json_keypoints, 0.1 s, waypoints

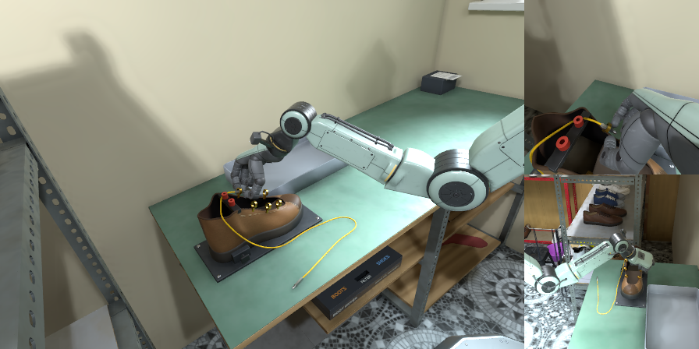R 793 108 121, 11 48 -87, 90 -42 -11, 9, tips 22 35 129, 24 74 130, 8 52 86, -13 49 76. Base. Camera 352 628 622, 48 -68 -55, -85 -50 -13
{"arm": {"points": [779.3, 51.2, 225.6, 779.6, 114.2, 122.5, 805.4, 102.3, 119.3], "thumb": [22.3, 35.4, 128.6], "index": [24.1, 74.4, 130.2], "middle": [8.4, 51.9, 85.8], "ring": [-13.5, 48.6, 75.6]}, "base": [0.0, 0.0, 0.000]}

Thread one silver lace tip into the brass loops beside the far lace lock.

{"arm": {"points": [782.1, 56.8, 229.1, 780.6, 115.5, 123.6, 804.8, 103.6, 120.1], "thumb": [22.3, 37.7, 128.6], "index": [24.0, 74.8, 130.1], "middle": [7.4, 52.0, 88.2], "ring": [-13.5, 48.6, 79.6]}, "base": [-0.3, 0.0, 0.000]}
